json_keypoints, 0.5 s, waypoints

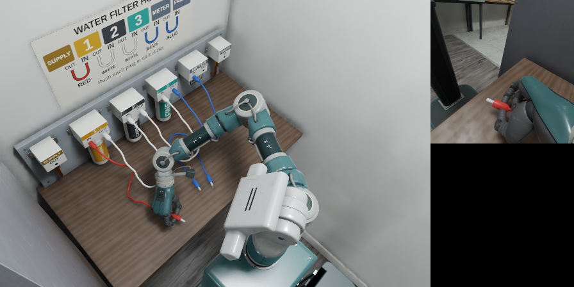R 346 -15 816, -39 -15 -91, -36 93 0, 2, tips 17 35 104, 18 59 108, 6 45 62, -10 43 56, -22 42 51. Base. Camera 29 258 1916, 34 -45 -83, -71 -70 9
{"arm": {"points": [392.7, 3.3, 924.9, 349.6, -25.3, 816.1, 341.7, -5.2, 816.1], "thumb": [17.0, 35.2, 104.5], "index": [18.4, 58.7, 108.4], "middle": [6.3, 45.1, 62.2], "ring": [-9.9, 42.5, 56.2], "little": [-21.7, 41.5, 50.8]}, "base": [0.0, 0.0, 0.000]}

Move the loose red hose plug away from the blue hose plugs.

{"arm": {"points": [405.4, 46.1, 914.4, 354.9, 37.8, 805.4, 355.5, 57.7, 805.5], "thumb": [19.2, 49.9, 96.7], "index": [21.6, 42.4, 98.2], "middle": [6.3, 45.1, 62.1], "ring": [-10.0, 42.7, 55.8], "little": [-21.2, 41.0, 51.1]}, "base": [0.1, 0.0, 0.000]}
